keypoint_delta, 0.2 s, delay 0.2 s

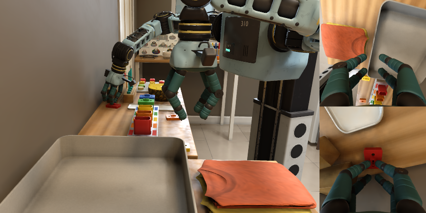R -213 334 1187, -29 95 10, -34 0 -94, 8, tips 18 -12 131, 19 13 131, -19 12 131, -19 -11 131. L 63 166 525, 0 100 0, -98 0 -18, 25, tips 19 21 131, 19 -21 131, -19 -20 131, -19 21 131. Base. Camera 367, 0 29 96, 100 -1 0

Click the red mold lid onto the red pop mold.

R502504488497499492502499508t500505498i500492498m500495498r500506498 L499500500496501499505501501t500499500i500500500m500500500r500499499 B500500500
